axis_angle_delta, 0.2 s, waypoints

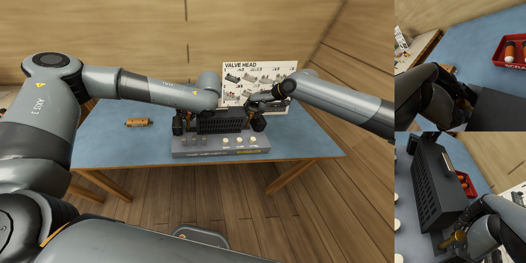R 632 -150 947, 0 -1 -100, 53 85 0, 17, tips 17 30 123, 25 63 124, 6 64 124, -13 40 66. L 561 139 948, 1 0 -100, -37 -93 0, 17, tips 17 -30 123, 25 -64 125, 6 -64 124, -13 -40 66. Camera 127 14 1357, 65 12 -75, 19 -98 0

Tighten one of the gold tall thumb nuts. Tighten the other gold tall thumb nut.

right position: 0.0 0.0 0.1; rotation: -0.03 0.00 -1.00 18.5; gripper: 0.1; thumb: 0.2 2.1 -0.7; index: -0.1 -1.0 -0.3; middle: 0.0 -0.8 -0.3; ring: 0.0 0.0 -0.2
left position: 0.0 0.1 0.1; rotation: 0.00 0.00 -1.00 18.5; gripper: 0.1; thumb: 0.2 -2.0 -0.7; index: -0.1 1.1 -0.4; middle: 0.0 1.1 -0.5; ring: 0.0 0.0 -0.2
